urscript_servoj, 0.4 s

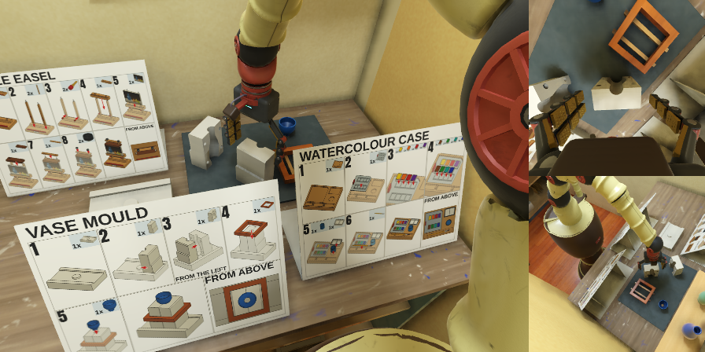R joints 5 32 28 82 0 39 51, 659 -50 127, 0 0 -100, -83 -56 0, 124. Torso joints 303. Base. Camera 120 145 674, 61 -26 -75, -35 -94 4
servoj([0.0806, 0.5533, 0.4828, 1.4231, -0.0017, 0.6731, 0.8984])
rq_move(16)
set_torso([0.303])
set_base([0.000, 0.000, 0.0000])

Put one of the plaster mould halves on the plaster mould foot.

servoj([0.0838, 0.5831, 0.4993, 1.4132, 0.0097, 0.6339, 0.8863])
set_base([0.000, 0.000, 0.0001])
